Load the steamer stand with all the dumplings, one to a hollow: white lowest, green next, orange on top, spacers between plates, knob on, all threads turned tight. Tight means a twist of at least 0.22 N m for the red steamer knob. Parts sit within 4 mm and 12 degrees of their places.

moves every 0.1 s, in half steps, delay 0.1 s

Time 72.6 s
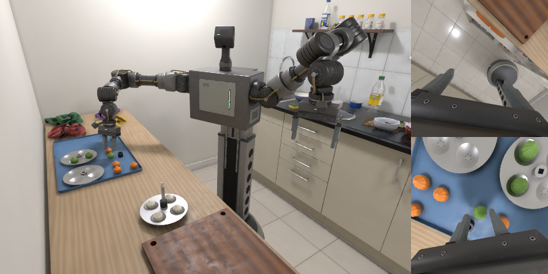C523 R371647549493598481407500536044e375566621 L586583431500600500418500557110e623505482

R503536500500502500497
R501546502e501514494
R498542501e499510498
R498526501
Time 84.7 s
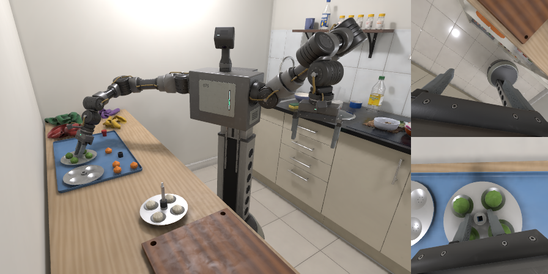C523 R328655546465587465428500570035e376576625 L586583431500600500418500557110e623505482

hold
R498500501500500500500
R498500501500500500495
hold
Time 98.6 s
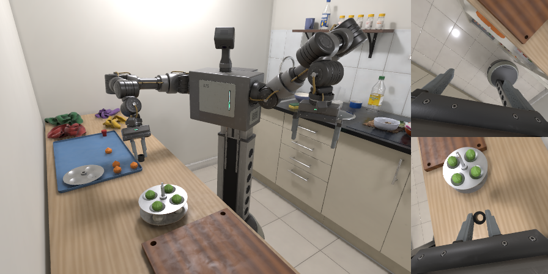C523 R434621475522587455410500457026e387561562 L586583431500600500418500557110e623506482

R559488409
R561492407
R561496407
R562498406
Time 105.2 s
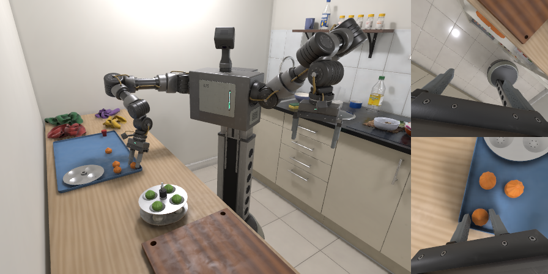C523 R409656522477591467418500557042e380565576 L586583431500600500418500557110e623506482

R498500501500500500497
hold
R500500500500500500497
hold
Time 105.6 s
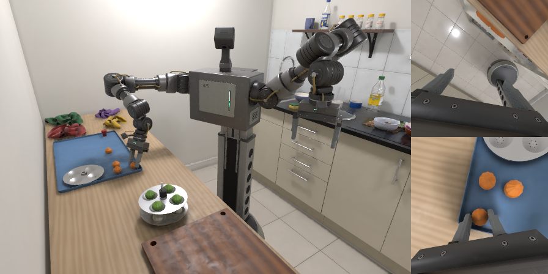C523 R409656522477591467418500557037e380565577 L586583431500600500418500557110e623506482

hold
R500496500500500500497
R500476500
R496452498
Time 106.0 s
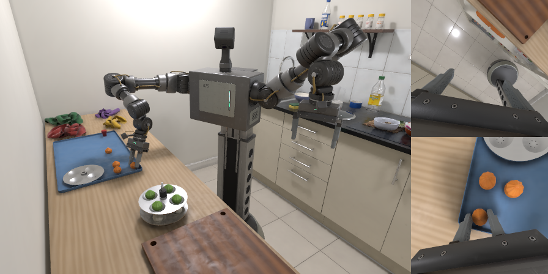C523 R409656522477591467418500557034e380565577 L586583431500600500418500557110e623506482

R477438488500500500497e500450516
R455442475e494456531
R428466461e491484533
R409490451e490506529
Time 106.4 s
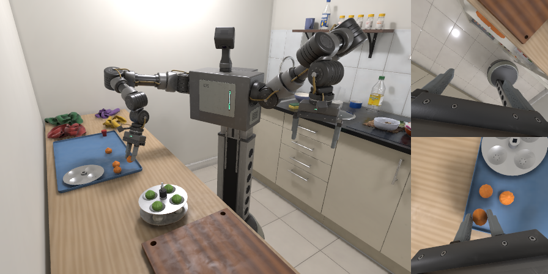C523 R405645519477591467418500557033e380557580 L586583431500600500418500557110e623506482

R402504449500500500497e494510515
R403506446
R404504447
R408504449
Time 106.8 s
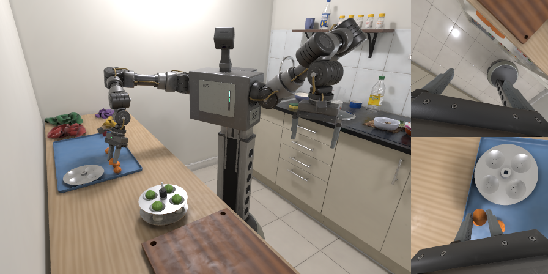C523 R385644509477592467418500557031e379558584 L585583431500600500418500557110e623506482

R422504456
R439504465
R466502481
hold
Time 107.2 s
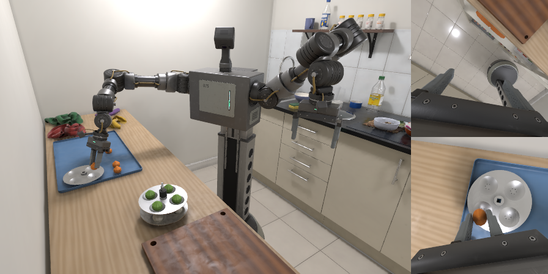C523 R369645500477592467418500557031e379561580 L586583431500600500418500557110e623506482

hold
R501500502
R498504501
R498520501
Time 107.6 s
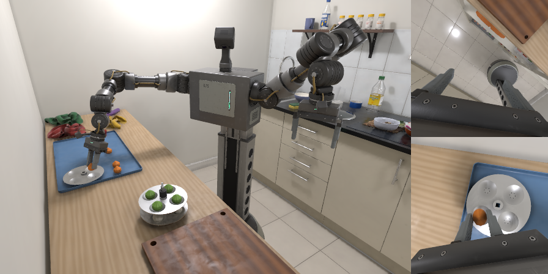C523 R368645499477591467418500557031e380561580 L586583431500600500418500557110e623506482

R501536502
R501546502
R501544502500500500513
R501528502
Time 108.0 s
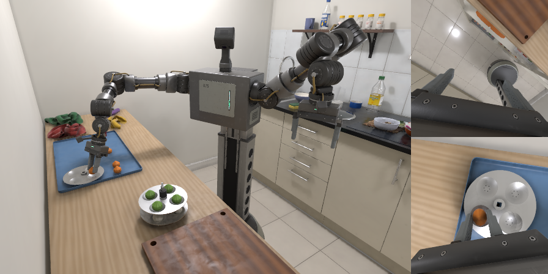C523 R368651499477591467418500557031e380565579 L586583431500600500418500557110e623506482

hold
hold
R500496500
R500478500
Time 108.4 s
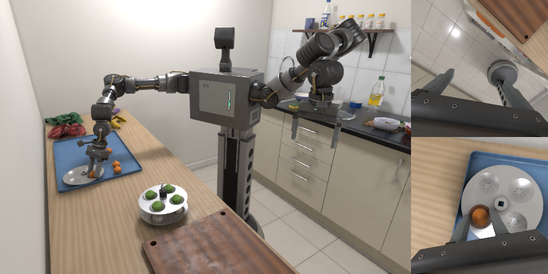C523 R368655499477591467418500557044e380567579 L586583431500600500418500557110e623506482

R505460503e500470503
R534456519506502495500
R565468534514506491500
R587486545518508487500
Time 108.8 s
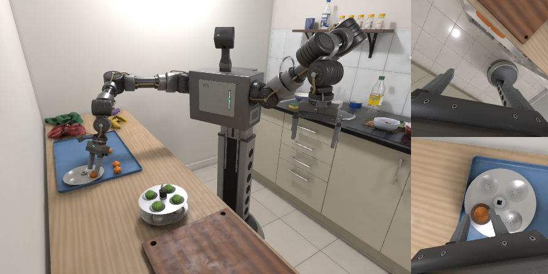C523 R370649501478592468418500557044e380562579 L586583431500600500418500557110e623505482

R591498544520508486500
R577504540518506487500
R558504529512504490500
R533504517508502494500
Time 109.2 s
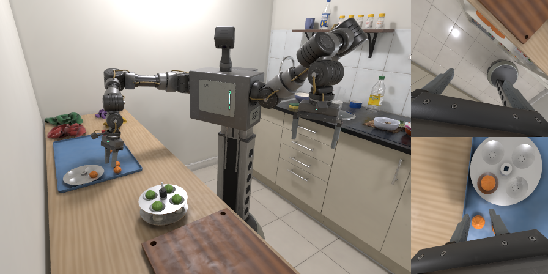C523 R388647509485597481421500561044e381559577 L586583431500600500418500557110e623505482

hold
hold
R498500501
R500502500
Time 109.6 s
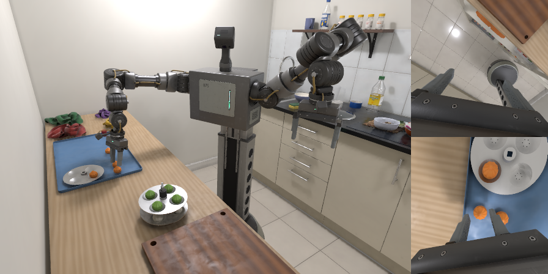C523 R392647511487598484422500562044e381559576 L586583431500600500418500557110e623505482

R501518502
R501534502500500500497
R501544502e501520494
R500540500
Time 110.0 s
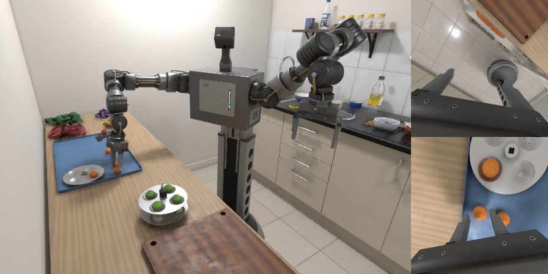C523 R392651512487598484422500562044e381561575 L586583431500600500418500557110e623505482

R501526502
hold
R500500500
R500500500500500500497
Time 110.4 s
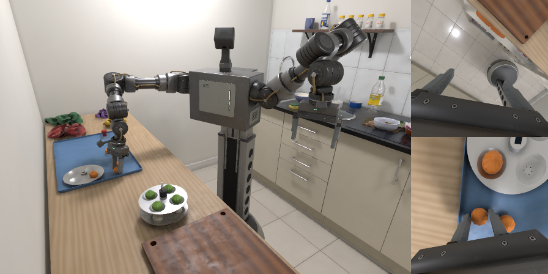C523 R392657511487598484422500562041e381564574 L586583431500600500418500557110e623506482

R500500500
R500500500500500500497
hold
R500496500
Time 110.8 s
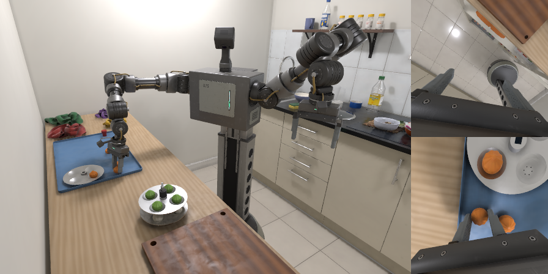C523 R392657511487598484422500562036e381564574 L586583431500600500418500557110e623506482

R500476500500500500497
R496454498
R480440488
R458440478500500500497
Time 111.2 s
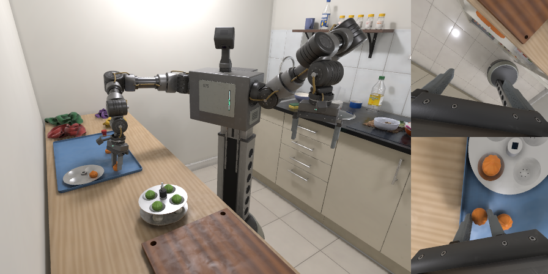C523 R392652511487598484422500562034e381561575 L586583431500600500418500557110e623506482

R434464464
R415488454
R406506450500500500497
R405506449
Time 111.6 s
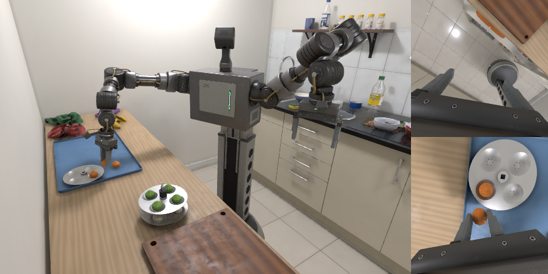C523 R379644505488598484421500562032e382558573 L586583432500600500418500557110e623506482

R408506449
R409504451
R423506458
R441502466500500503497
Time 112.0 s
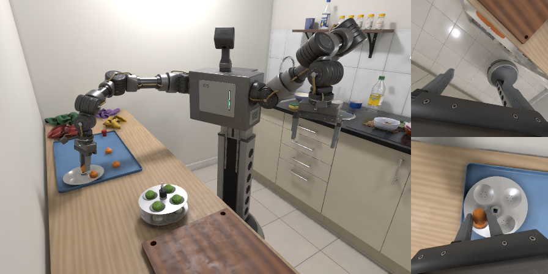C523 R358645493488598484422500562031e390562557 L586583431500600500418500557110e623506482

R469502482
R489500493
hold
hold
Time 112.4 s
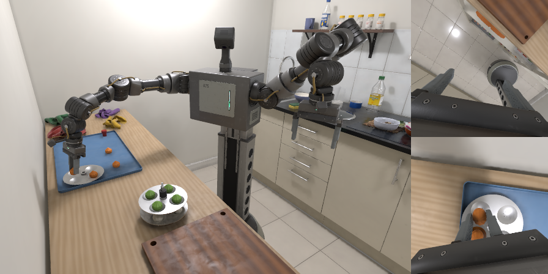C523 R352646490487598484421500562030e394564552 L586583431500600500418500557110e623506482

R498518501
R497538500
R498550501
R499544498500500500514
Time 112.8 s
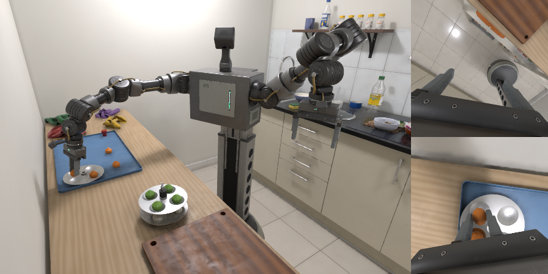C523 R352651490487598484421500562029e394568551 L586583431500600500418500557110e623506482

R501528502
hold
hold
R500496500
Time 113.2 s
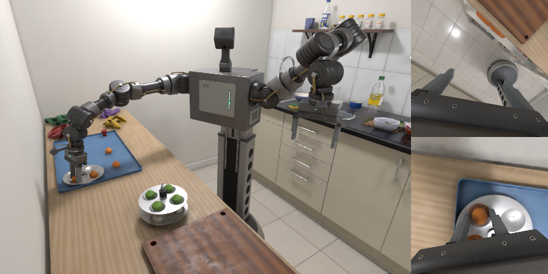C523 R352655490487598484421500562043e395571551 L586583431500600500418500557110e623506482

R500478500
R505458506500502500500
R526456528499504498500
R551466554500504500500
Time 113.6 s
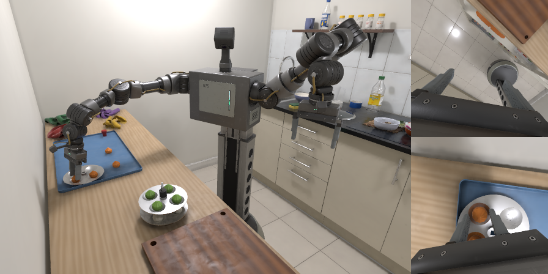C523 R352651490487598484422500562043e393568552 L586583431500600500418500557110e623506482

R565482571498506501500
R571494576500506500500
R574502576500506497500
R577502576500506497500e474492571
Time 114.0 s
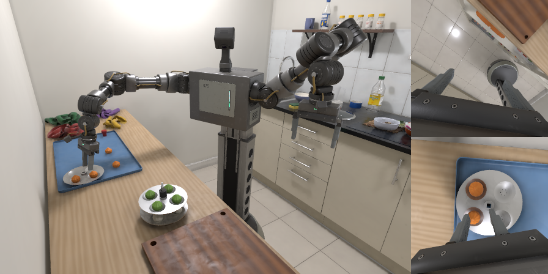C523 R364647503486598484424499565043e383562571 L586583432500600500418500557110e623506482

R577504576502508499500e480492561
R573502575502508499500
R559504565502506499500
R544504549
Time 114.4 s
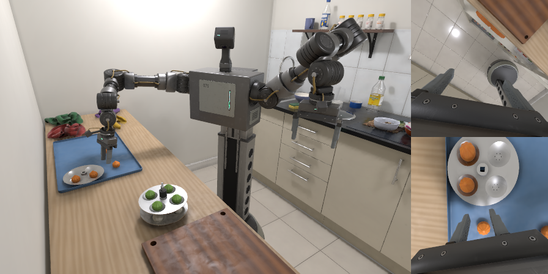C523 R380647518485598485428500569043e378561585 L586583431500600500418500557110e623506482

R525504526502502499500
hold
hold
R501500502
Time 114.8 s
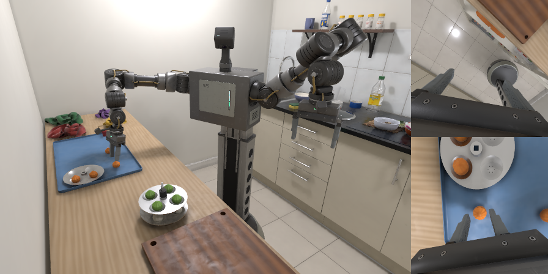C523 R386647525485598485429500570043e377561589 L586583431500600500418500557110e623506482

R501500502
hold
hold
R502518499
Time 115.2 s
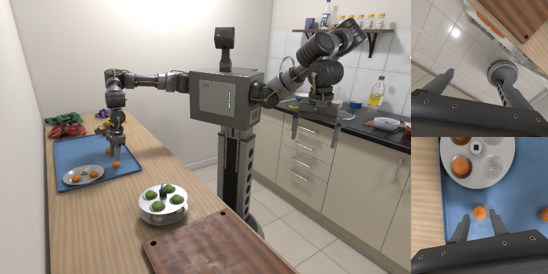C523 R386647525485598485429500570043e377561589 L586583431500600500418500557110e623506482

R503536500500500500497
R501546502
R500542500
R500526500
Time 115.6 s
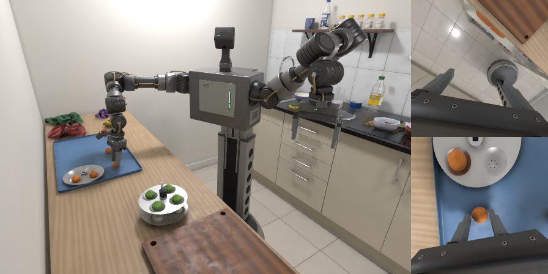C523 R386656525485598486429500570040e377566588 L586583431500600500418500557110e623506482

hold
hold
R500498500500500500497
hold
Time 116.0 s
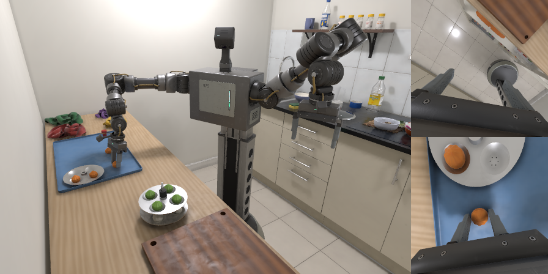C523 R386657525485598485429500570040e377567588 L586583431500600500418500557110e623506482

R500500500
R500500500500500500497
hold
hold
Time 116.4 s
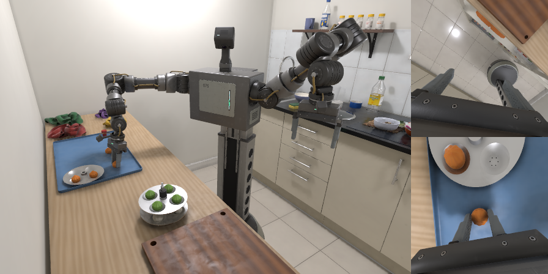C523 R386657525485598486429500570035e377567588 L586583431500600500418500557110e623506482

R501500502500500500497
hold
R500496500
R500480500500500500497
R497460500
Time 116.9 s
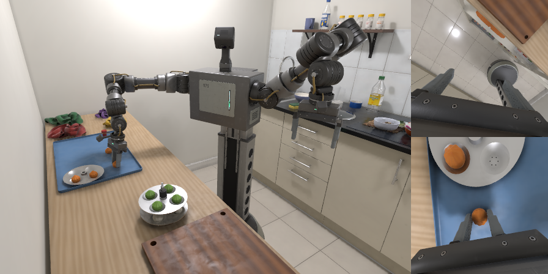C523 R386657525485598486429500570033e377567588 L586583431500600500418500557110e623506482

R485442494e501460507
R468436490
R442458481500500500497
R420488473
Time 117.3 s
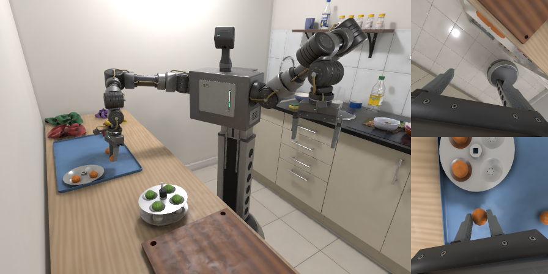C523 R383646524485598485429500570032e377560589 L586583431500600500418500557110e623506482

R406506469
R409508469
R427506475
R449504483
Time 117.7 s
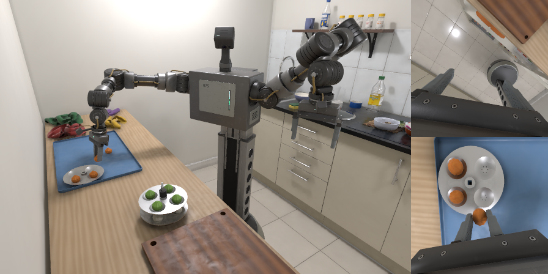C523 R363645517486598486429500570030e378561585 L585583431500600500418500557110e623506482

R472502492498500501497
hold
hold
hold
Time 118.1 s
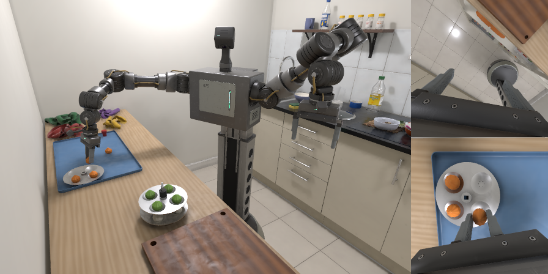C523 R358646516486598485429500570030e378561583 L586583431500600500418500557110e623506482

hold
hold
R500518500
R500536500
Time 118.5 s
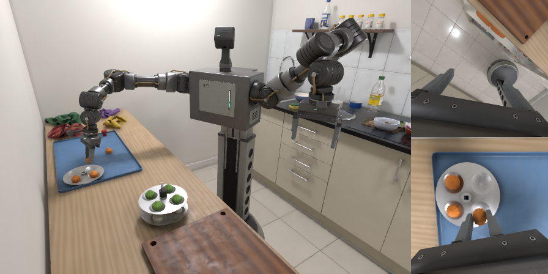C523 R358646516485598485429500570029e378561584 L586583431500600500418500557110e623506482

R500548500
R499544498500500500515
R499528498
hold
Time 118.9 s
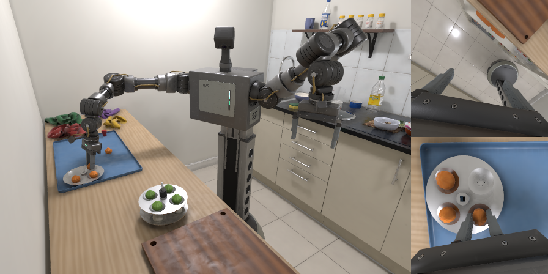C523 R358655516486598485429500570037e378566582 L586583431500600500418500557110e623506482

hold
R501496502
R501478502
R501458507
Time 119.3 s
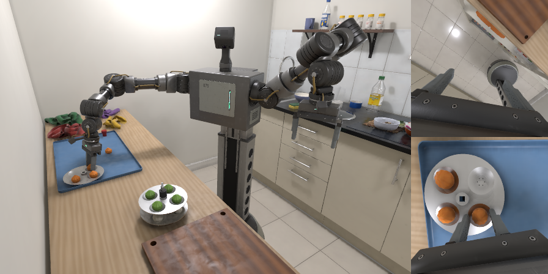C523 R358655516485598485429500570044e378567582 L586583431500600500418500557110e623506482

R502454537500504500500e492466538
R506466573500506500500
R508484597500506500500
R509496604502508499500
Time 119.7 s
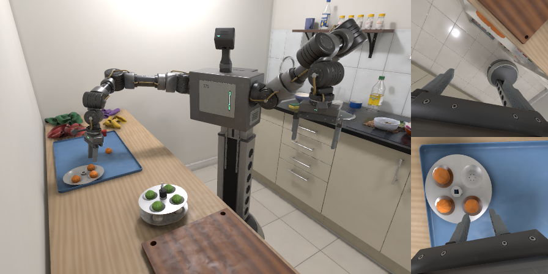C523 R360647528484598485431500573044e376561596 L586583431500600500418500557110e622506482

R509502604502508499500
R509502604502508499500
R509502604500508500500
R510502599500508500500
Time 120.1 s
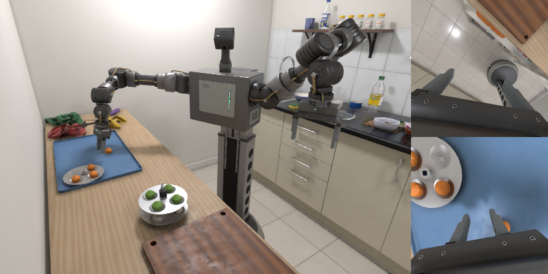C523 R361647547484598486435500576044e375562612 L586583431500600500418500557110e622506482

R508502584
R506502563502504499500
R504500533
R502500512
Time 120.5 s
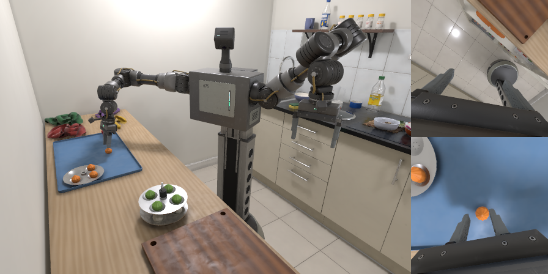C523 R363647563484598487438500579044e377565629 L586583432500600500418500557110e622506482

R502500499500500500500
hold
R500502500
R498518501
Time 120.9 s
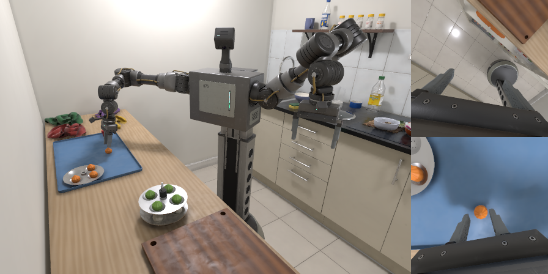C523 R363647563484598487438500579044e377565630 L586583431500600500418500557110e622506482

R498534501500500500497e499502496
R500544500e498508494
R499540498
R500528500
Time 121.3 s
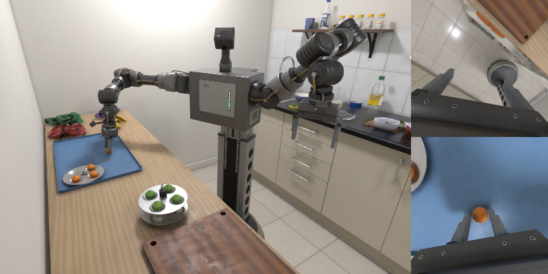C523 R363655563484598487438500579041e377567629 L586583431500600500418500557110e623506482

hold
hold
R501498502500500500497
hold
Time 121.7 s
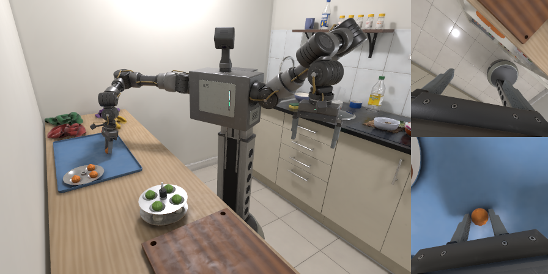C523 R363657563484598487438500579038e377567629 L586583431500600500418500557110e623506482

R500500500500500500497
hold
R500496500
R500474500500500500497
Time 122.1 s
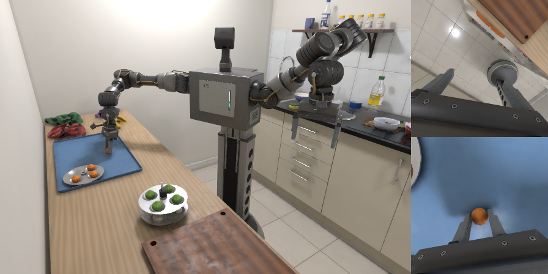C523 R363657563484598487438500579036e377567629 L586583431500600500418500557110e623506482

R498450494
R491440474
R481444446500500500497
R470466418
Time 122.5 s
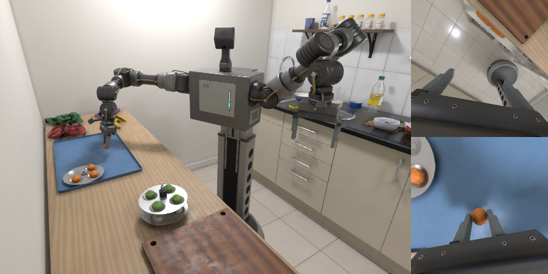C523 R361645558484598487438500579033e376563625 L586583432500600500418500557110e623506482

R465490402e492480400
R463504393500500500497
R461504391
R464504395
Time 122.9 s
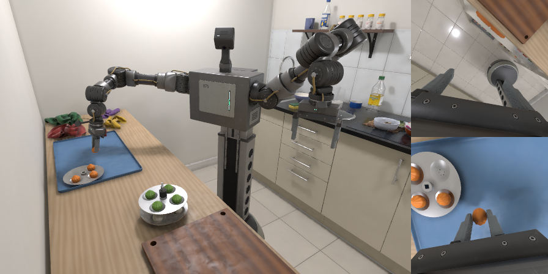C523 R354645539484598487438500579032e375561609 L586583431500600500418500557110e622506482

R464502395
R463504393
R462504396500500503497
R468504412
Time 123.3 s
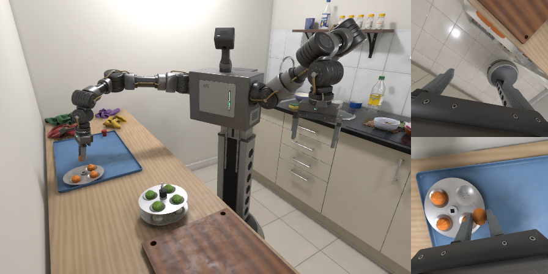C523 R345646515484598487438500579031e380562578 L586583431500600500418500557110e622506482

R475500432
R486500465
hold
R498500501
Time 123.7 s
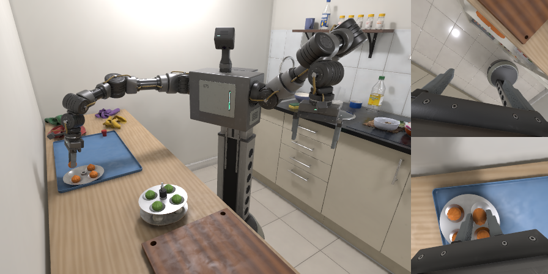C523 R342646506483598487438500579030e385564565 L586583431500600500418500557110e622506482

hold
R500504500
R500520500
R498536501
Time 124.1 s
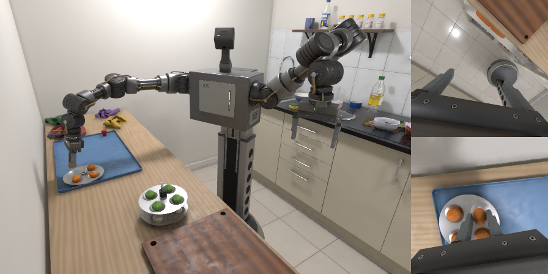C523 R342646506483598487438500579030e385564565 L586583431500600500418500557110e622506482

R500546503
R498544501500500500514
R498528501
hold
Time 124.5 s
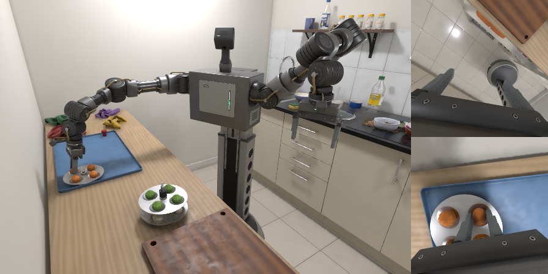C523 R342655506483598487438500579037e386569564 L586583431500600500418500557110e622506482

R501500502
R501496502
R501476502
R504456499498502501497
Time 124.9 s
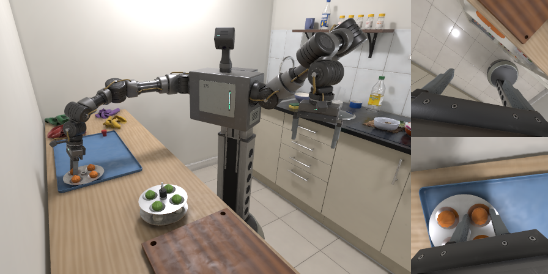C523 R342655506483598487438500579044e386570564 L586583431500600500418500557110e622506482

R518456493492506512500
R535468489484510521500
R544482487481512527497e476484559
R542492485481512527500e486492540
